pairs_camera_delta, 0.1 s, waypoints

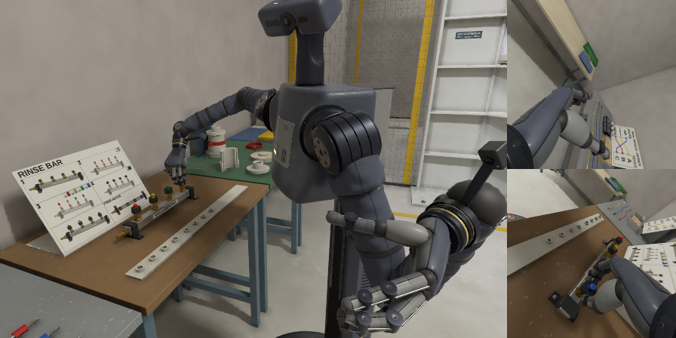R -302 49 1351, 5 94 35, -17 35 -92, 24, tips 16 26 124, 24 65 125, 6 64 125, -10 42 56, -22 42 51. L 99 98 356, -100 -4 4, 6 -63 78, 96, tips 15 12 123, 21 -106 124, 4 -106 125, -13 -107 122, -28 -104 102. Base. Camera 575, -3 -94 -33

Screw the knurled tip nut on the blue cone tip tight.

R: position x=-2 y=+0 z=+0 rotation rx=+0.2 ry=+17.2 rz=+6.5 grip=-14 thumb thumb_x=+0 thumb_y=+20 thumb_z=-6 index index_x=-2 index_y=-10 index_z=-3 middle middle_x=+0 middle_y=-8 middle_z=-3 ring ring_x=+0 ring_y=+1 ring_z=+0 little little_x=+0 little_y=+0 little_z=+0 | L: position x=-1 y=+1 z=-1 rotation rx=+0.0 ry=+0.0 rz=+0.0 | base forward=+0 left=+0 turn_left=+0.0
